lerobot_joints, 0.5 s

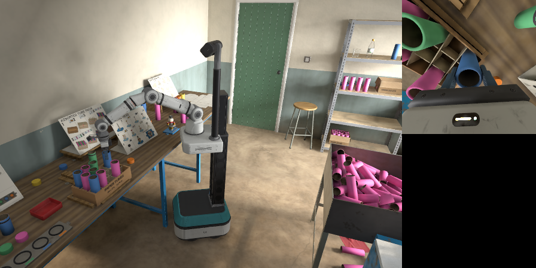R joints -23 56 63 0 61 11, 697 275 162, 0 0 -100, 21 -98 0, 53. Torso joints 590. Base. Camera 305 1861 1057, -14 -89 -43, -99 15 1
{"j1.pos": -23.4, "j2.pos": 55.9, "j3.pos": 63.2, "j4.pos": -0.2, "j5.pos": 61.1, "j6.pos": 11.3, "grip.pos": 48, "t1.pos": 590.2, "forward.pos": 0.0, "left.pos": 0.0, "turn_left.pos": 0.0}

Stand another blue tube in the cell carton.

{"j1.pos": -23.4, "j2.pos": 56.8, "j3.pos": 63.7, "j4.pos": -0.2, "j5.pos": 59.7, "j6.pos": 11.3, "grip.pos": 60, "t1.pos": 590.2, "forward.pos": 0.2, "left.pos": 0.0, "turn_left.pos": 0.0}
